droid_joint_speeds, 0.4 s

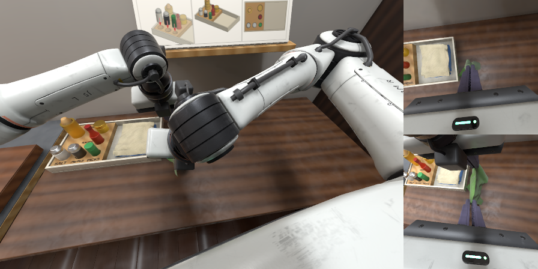R joints 95 24 -88 135 64 -93 124, 382 -29 970, 51 13 -85, -17 -95 -25, 7. L joints 87 9 -79 93 -114 90 71, 515 -48 970, 38 -12 -92, -18 -98 5, 2. Torso joints 339. Base. Head -19 49. Camera 144 -25 1306, 62 -21 -75, -32 -95 0

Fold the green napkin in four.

[-0.17, 0.21, -0.18, 0.11, -0.24, 0.11, -0.06, 0.96, -0.14, -0.13, -0.09, -0.14, -0.10, -0.15, 0.03, 0.99, 0.000, 0.000, 0.000, 0.000, 0.00, 0.00]
